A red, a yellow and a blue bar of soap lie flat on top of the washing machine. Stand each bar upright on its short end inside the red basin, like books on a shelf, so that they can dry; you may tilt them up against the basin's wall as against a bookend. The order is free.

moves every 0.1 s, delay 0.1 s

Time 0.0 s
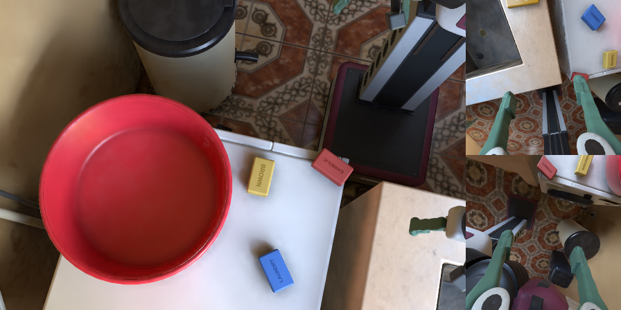C576 R558699365500600500403500523100e511666395 L588711269500600500403500523100e634669305

hold
R501500498500503499500
R501501495500508498500
R501503489501517496500
R502505482502527493500
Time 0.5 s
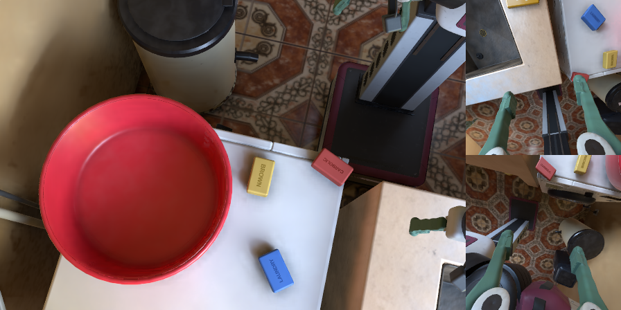C576 R558700363502600500405502532100e511666396 L588711269500600500403500523100e634669305

R502506476503535490500
R502508472505541488500
R501509471507544487500
R501509471508545486500
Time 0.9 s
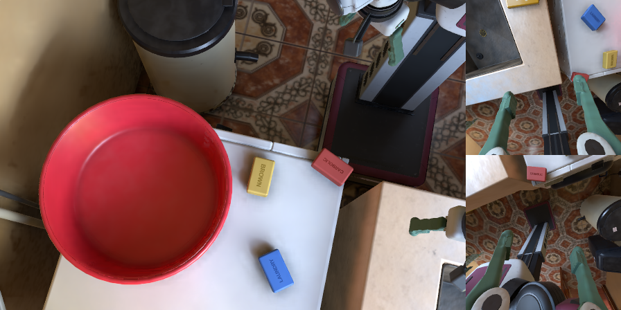C576 R558703353519598502438510578100e513664398 L588711269500600500403500523100e634669305

R500509471510545485500
R499510471511545485500
R499510470512545485500
R498510470513545484500
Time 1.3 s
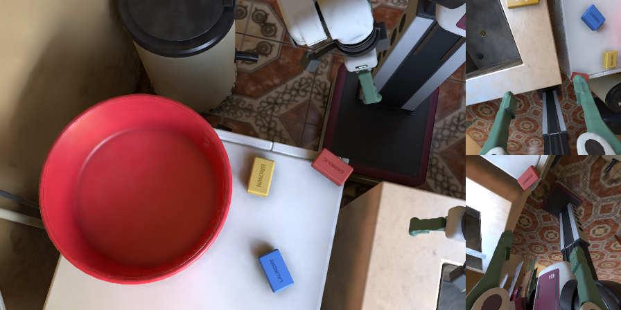C576 R558708340541591497504501600100e513663397 L588711269500600500403500523100e634668306

R497510470514544483500
R496510470515544482500
R495510472516544480500
R495509473516543479500
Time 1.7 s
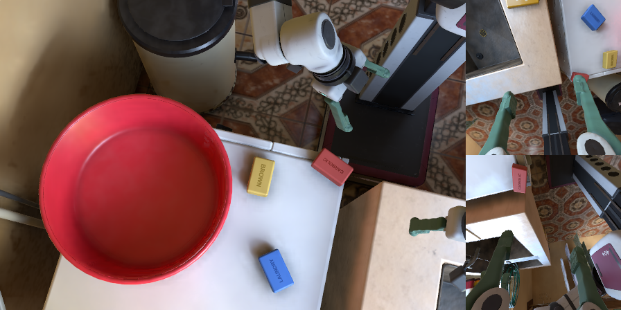C576 R556712327558580484562470573100e513662395 L588711269500600500403500523100e634668306

R494508474517542477500
R494508476518541475500
R494507478519540474500
R494505480520539472500
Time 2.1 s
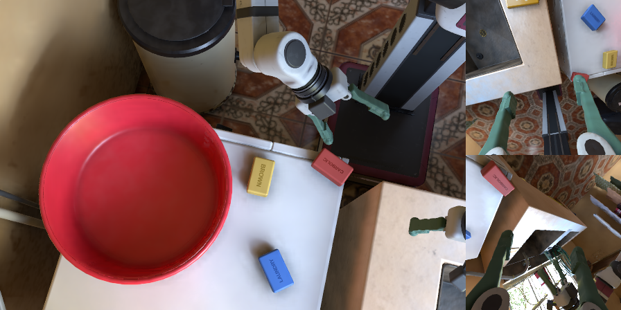C576 R554716317568564464572432514100e512666395 L588711269500600500403500523100e634668305

R493505483520538470500
R491504485519537469500
R489504486519535468500
R488504487520533467500
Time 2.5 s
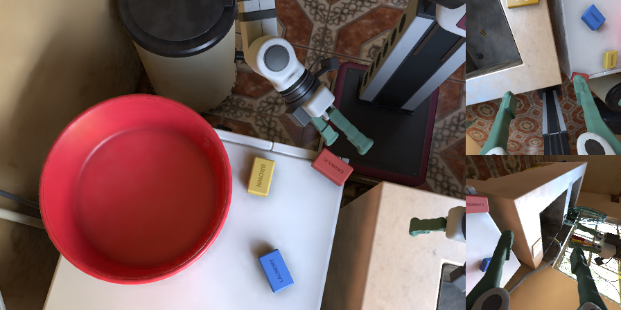C576 R550718309567547442524413458100e509674399 L588711269500600500403500523100e634668305

R487505489520532466500
R486505491519531465500
R485506492519530464500
R485507493519529463500
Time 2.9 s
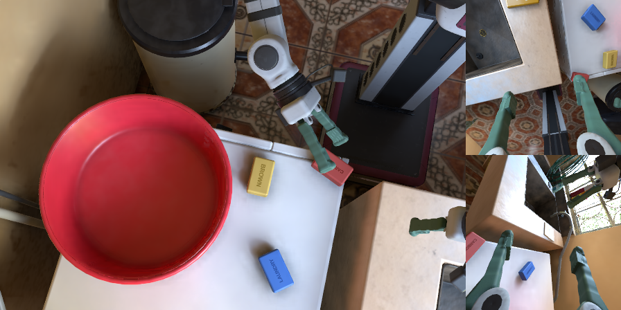C576 R544721305555534424454436438100e508683404 L588711269500600500403500523100e634668306

R484509494519528462500
R484510495518527462500
R484512494517527461500
R483513493517526460500
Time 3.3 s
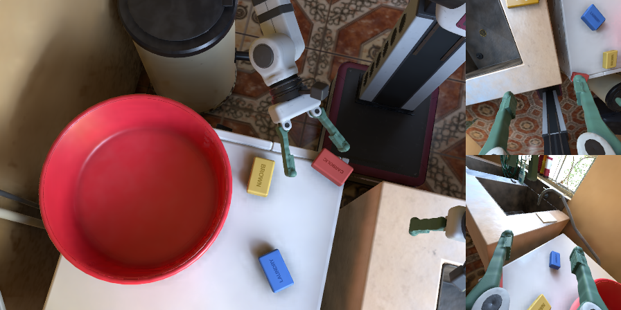C576 R536725302538529412409495459100e509695410 L588711269500600500403500523100e634668306

R483514492517525460500
R483516490516525460500
R485517488515525460500
R487518485515524459500
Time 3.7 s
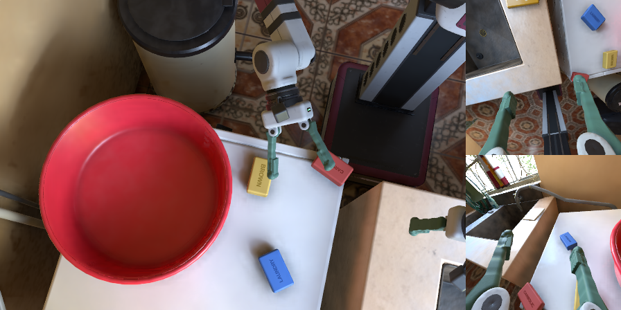C576 R529732298523533408419558501100e512712411 L588711269500600500403500523100e634668306

R488518482515524459500
R489519479515523459500
R491520477516522459500
R492520474516522460500
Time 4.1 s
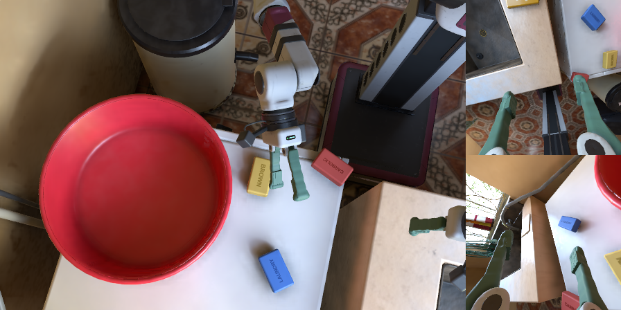C576 R524740289514543411476589539100e517731401 L588711269500600500403500523100e634668306

R492520473516524461500
R492521472517524462500 Le501504498
R492523472518524463500
R492524474519525464500
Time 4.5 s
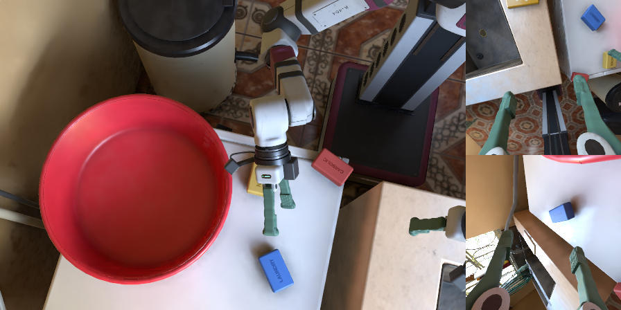C576 R520750277514557419545569556100e523741381 L588711269500600500403500523100e634669305

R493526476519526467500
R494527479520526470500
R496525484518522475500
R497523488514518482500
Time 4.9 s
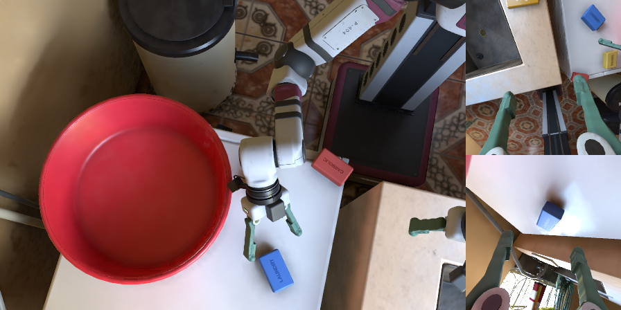C576 R518762266518571432588519544100e529741361 L587711269500600500403500523100e634669305

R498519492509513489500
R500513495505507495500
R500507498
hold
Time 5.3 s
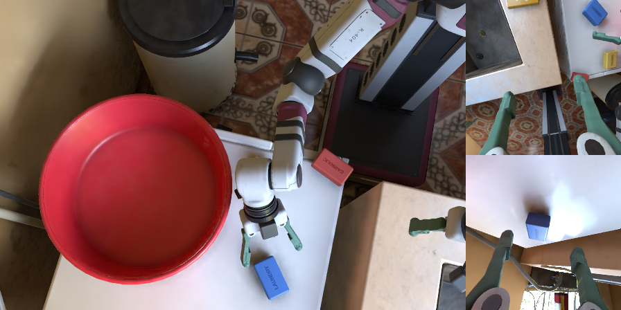C576 R518769263520576439595500530100e533740352 L588711269500600500403500523100e634669305

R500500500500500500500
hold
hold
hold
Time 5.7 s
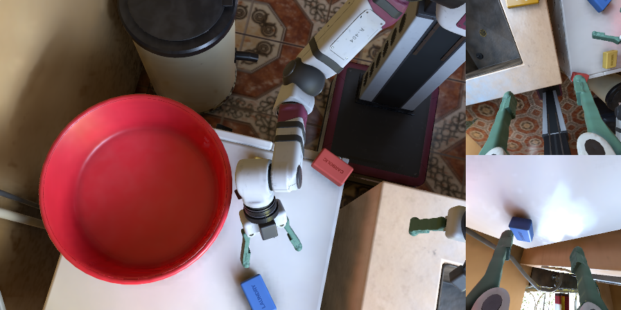C576 R518769263520577439595500530100e534740351 L588711269500600500403500523100e634669305

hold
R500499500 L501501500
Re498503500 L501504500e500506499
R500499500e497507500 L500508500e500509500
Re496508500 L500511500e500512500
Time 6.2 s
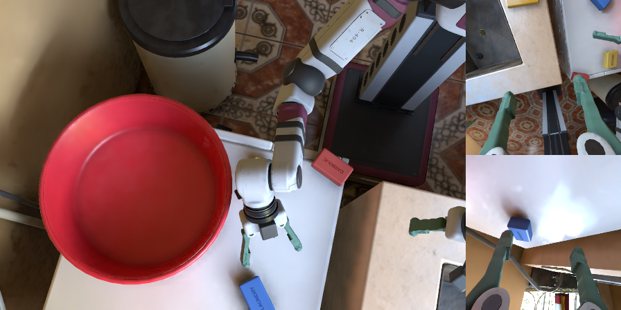C576 R518769263519577439595500530100e533740351 L588712269500600500403500523100e634670305

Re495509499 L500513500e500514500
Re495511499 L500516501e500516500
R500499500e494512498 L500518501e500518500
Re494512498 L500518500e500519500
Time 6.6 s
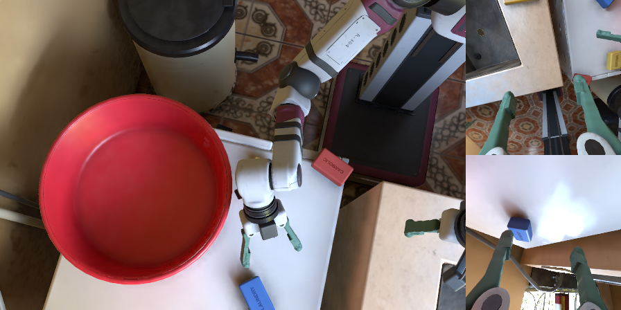C576 R518769263519577439595500530100e532745351 L588719269500600500403500523100e634676305

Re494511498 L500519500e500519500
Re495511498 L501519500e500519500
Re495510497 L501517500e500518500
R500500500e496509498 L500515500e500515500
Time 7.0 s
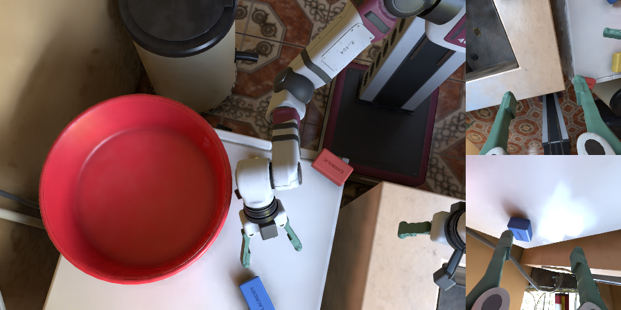C576 R518769263519577439595500530100e529750350 L588727269500600500403500523100e634685305

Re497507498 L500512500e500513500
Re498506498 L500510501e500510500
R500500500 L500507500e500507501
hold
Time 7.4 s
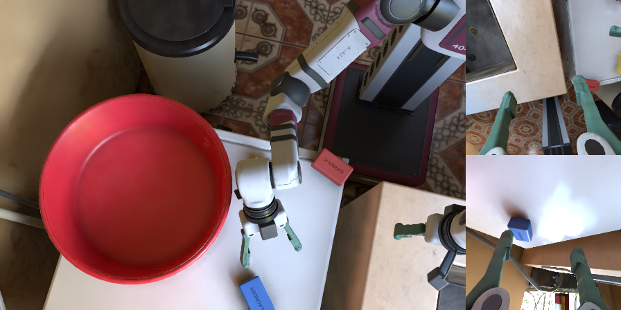C576 R518769263519577439595500530100e527753349 L588733269500600500403500523100e634691305

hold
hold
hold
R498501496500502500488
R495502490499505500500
